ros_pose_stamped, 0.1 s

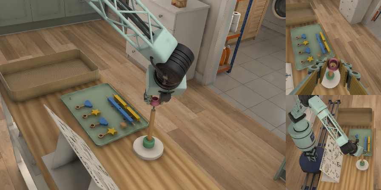R 798 -362 285, 30 51 -81, 87 -50 0, 38. Camera 195 -1042 946, 51 64 -58, 82 -57 9
pose: {position: {x: 0.7985, y: -0.3618, z: 0.2852}, orientation: {x: -0.824, y: -0.476, z: -0.268, w: 0.154}}
gripper: {position: 0.0385}

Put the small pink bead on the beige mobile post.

pose: {position: {x: 0.7989, y: -0.3613, z: 0.2610}, orientation: {x: -0.825, y: -0.475, z: -0.266, w: 0.154}}
gripper: {position: 0.0302}
